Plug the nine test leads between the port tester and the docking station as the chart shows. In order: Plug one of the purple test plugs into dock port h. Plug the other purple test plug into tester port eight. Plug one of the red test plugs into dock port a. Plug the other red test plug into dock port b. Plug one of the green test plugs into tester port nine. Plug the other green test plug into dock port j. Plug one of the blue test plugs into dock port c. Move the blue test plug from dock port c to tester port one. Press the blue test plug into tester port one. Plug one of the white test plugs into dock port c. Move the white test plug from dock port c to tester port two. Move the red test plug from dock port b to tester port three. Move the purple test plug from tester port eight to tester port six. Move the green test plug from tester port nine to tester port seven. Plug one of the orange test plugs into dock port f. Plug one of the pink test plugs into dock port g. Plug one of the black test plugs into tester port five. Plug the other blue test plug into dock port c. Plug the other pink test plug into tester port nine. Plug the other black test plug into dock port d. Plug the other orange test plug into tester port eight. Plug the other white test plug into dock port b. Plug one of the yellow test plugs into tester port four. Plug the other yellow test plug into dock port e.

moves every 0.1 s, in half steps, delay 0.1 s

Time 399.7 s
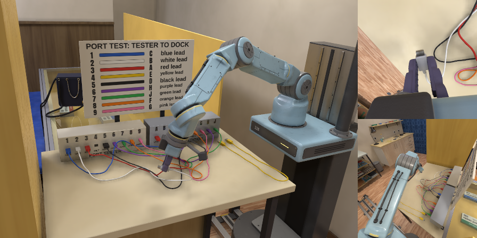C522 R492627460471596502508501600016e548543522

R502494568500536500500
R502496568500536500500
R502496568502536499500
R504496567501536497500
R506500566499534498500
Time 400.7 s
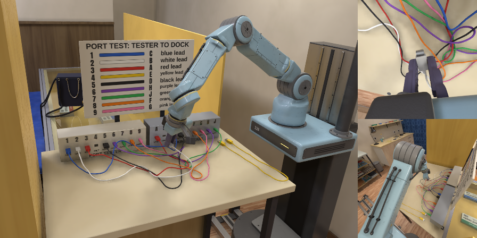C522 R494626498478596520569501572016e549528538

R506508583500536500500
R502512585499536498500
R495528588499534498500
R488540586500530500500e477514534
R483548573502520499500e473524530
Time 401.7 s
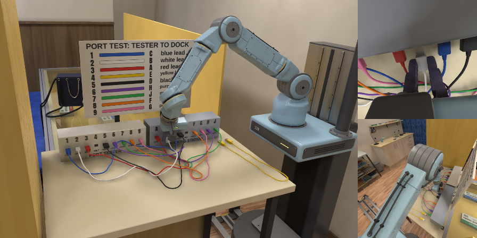C522 R490640534488596527592500540016e542531551

hold
hold
R500498500490500497500
R500496500482500492500
R500496504479500489500
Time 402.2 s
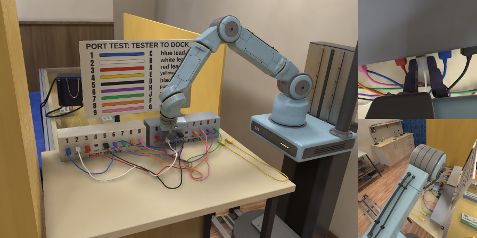C522 R490640534491597521592500540016e541531556

R500498506479500489500
R500500506487500494500
R498500507495500498500
R498500507
R495500510
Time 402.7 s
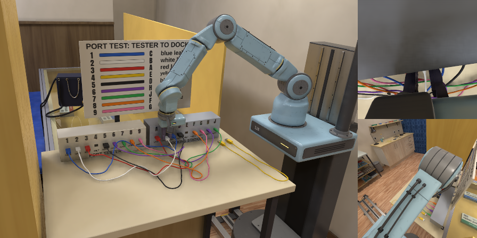C522 R489639536496599511592499540016e539531564

R494500513
R493502515
R493502520
R491502522
hold
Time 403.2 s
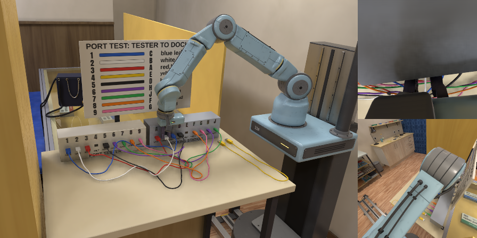C522 R488639538496599510592499540016e539531566

hold
R498502507
R502502499
hold
hold
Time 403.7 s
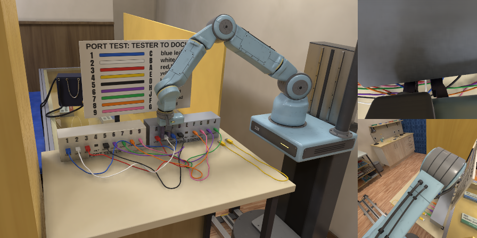C522 R488639538496599510592499540016e539531565

hold
R503502501500500500515
R502502499500500500506
hold
hold
hold
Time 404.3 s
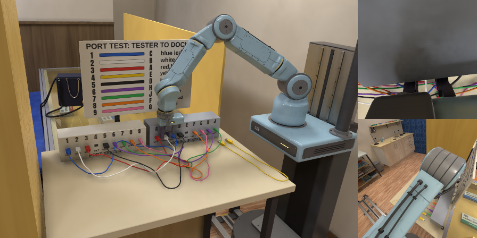C522 R488639538496599510592500540022e539531565

R500500500
R499494498
R503478492
R514464486
R546470487502498499500e526462496
R580482491504496499500e536454493
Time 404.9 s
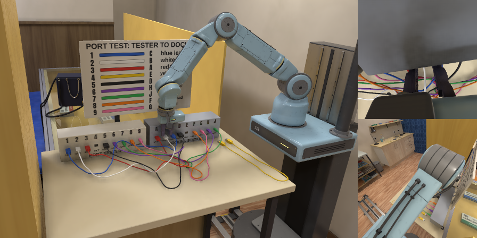C522 R490634536496599510591500540022e543526564

R600490494506494498500e542450486
R606494496505494496500
R607498500507494495500
R610500508507494495500
R607502513507492495500
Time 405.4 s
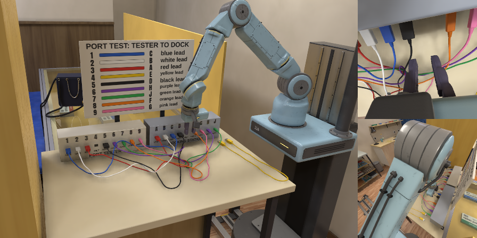C522 R518632535497599516589495545022e555513559

R607506522507492495500e537470484
R604506525507494495500e534474483
R602506527505494496500e536476476
R595506526506494498500e534480472
R586506523506496498500
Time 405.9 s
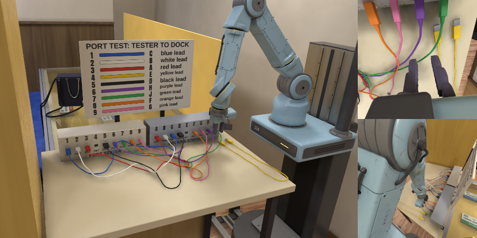C522 R547633542499598521586490551022e565506553

R569506519503498497500
R552504514501498497500
R529502508
hold
hold
